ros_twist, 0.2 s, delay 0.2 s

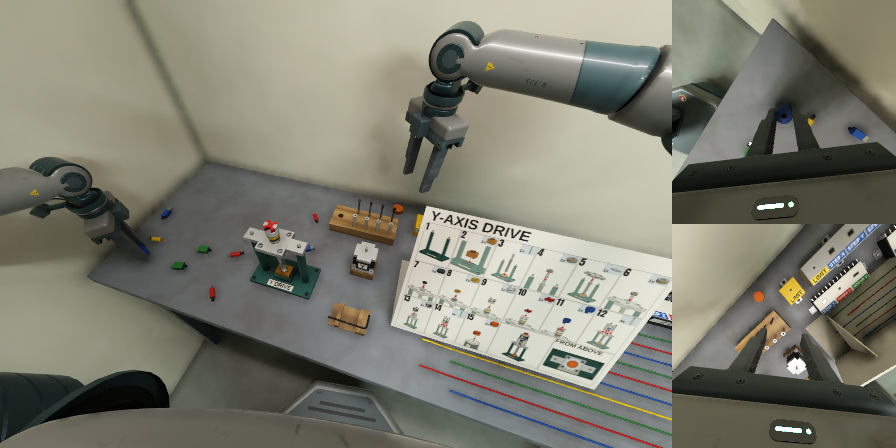R 625 -107 1007, 0 0 -100, -87 -50 0, 61. L 437 618 811, 0 0 -100, 79 61 0, 28. Base. Head 9 50. Camera 131 14 1397, 63 10 -77, 15 -99 0

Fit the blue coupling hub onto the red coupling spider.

right_twist: {linear: {x: 0.000, y: 0.000, z: 0.000}, angular: {x: 0.00, y: 0.00, z: 0.00}}
right_gripper: {position: 0.061}
left_twist: {linear: {x: -0.001, y: -0.225, z: 0.130}, angular: {x: 0.00, y: 0.03, z: 0.59}}
left_gripper: {position: 0.000}
cmd_vel: {linear: {x: 0.000, y: 0.000}, angular: {z: 0.00}}
head: {pan: 0.00, tilt: 0.00}
